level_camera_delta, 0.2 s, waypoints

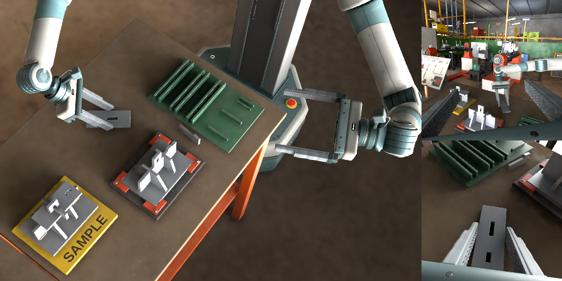R -187 1459 860, 66 75 4, 6 0 -100, 54. L 255 1131 677, -98 7 19, 17 -19 97, 128. Camera 1477, 7 88 48, 100 -8 0

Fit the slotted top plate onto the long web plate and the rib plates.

R500493500500501500490 L500500500500500500500
